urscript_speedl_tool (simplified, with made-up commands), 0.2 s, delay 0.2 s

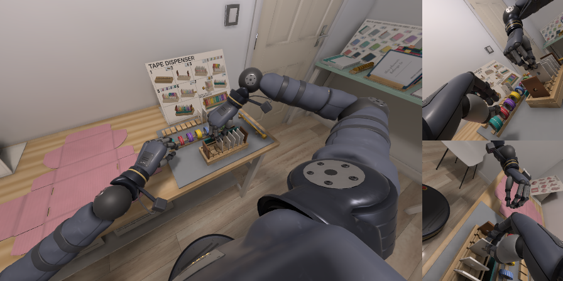R 31 396 364, -4 100 3, -86 -2 -50, 0, tips 16 40 124, 23 53 125, 7 53 125, -10 43 56, -22 42 51. L -132 395 299, 26 70 66, -24 71 -66, 5, tips 15 -36 125, 21 -57 125, 4 -57 126, -13 -58 122, -28 -59 109. Base. Head -34 49. Camera 514, 0 75 66, 100 0 0

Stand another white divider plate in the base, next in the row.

right: speedl(in_tool([0.006, 0.009, 0.005, -0.04, -0.10, 0.00]), a=5)
right: rq_move(255)
right: set_thumb([0.000, 0.000, 0.000])
right: set_index([0.000, 0.000, 0.000])
right: set_middle([0.000, 0.000, 0.000])
right: set_ring([0.000, 0.000, 0.000])
right: set_little([0.000, 0.000, 0.000])
left: speedl(in_tool([0.000, 0.000, 0.000, 0.00, 0.00, 0.00]), a=5)
left: rq_move(242)
left: set_thumb([0.000, 0.000, 0.000])
left: set_index([0.000, 0.000, 0.000])
left: set_middle([0.000, 0.000, 0.000])
left: set_ring([0.000, 0.000, 0.000])
left: set_little([0.000, 0.000, 0.000])
set_base([0.000, 0.000, 0.00])
set_head([0.00, 0.00])
